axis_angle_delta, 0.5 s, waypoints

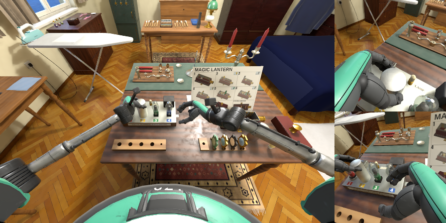R 400 -63 210, 1 74 -67, 100 -2 -1, 52, tips 15 13 124, 24 80 125, 6 80 125, -10 40 66, -21 39 60. L 534 152 146, 51 -45 -73, -67 -74 -2, 49, tips 17 -12 124, 24 -75 126, 6 -76 125, -10 -43 56, -22 -42 51. Base. Head 0 50. Camera 63 0 646, 64 0 -77, 0 -100 0

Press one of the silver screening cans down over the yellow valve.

right position: 0.0 0.0 0.0; rotation: -0.80 -0.19 0.57 0.1; gripper: 5.2; thumb: 0.0 0.0 0.0; index: 0.0 0.0 0.0; ring: 0.0 0.0 0.0; little: 0.0 0.0 -0.1
left position: -0.1 0.0 0.4; rotation: -0.97 0.24 -0.06 0.3; gripper: 3.4; thumb: 0.0 -0.8 0.0; index: -0.1 0.3 0.0; middle: 0.0 0.6 -0.1; ring: 0.0 0.1 0.3; little: 0.1 0.1 0.2
base: 0.0 0.0 0.0
